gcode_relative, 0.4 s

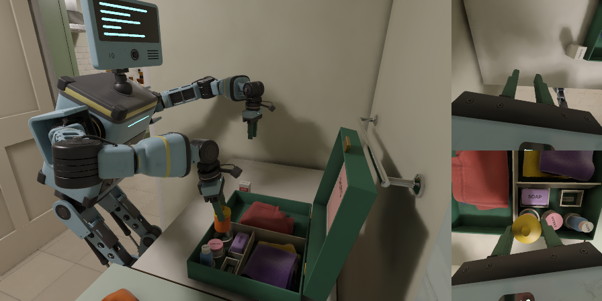R 560 -276 921, 25 3 -97, 6 -100 -1, 53. L 614 193 1024, 0 0 -100, -35 -94 0, 31. Base. Camera 689 -949 1389, -16 92 -36, 99 17 0

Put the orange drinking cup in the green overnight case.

T1 G91 G1 X1.4 Y-0.5 Z-17.5 A0.0 B0.0 C0.0 S49.6
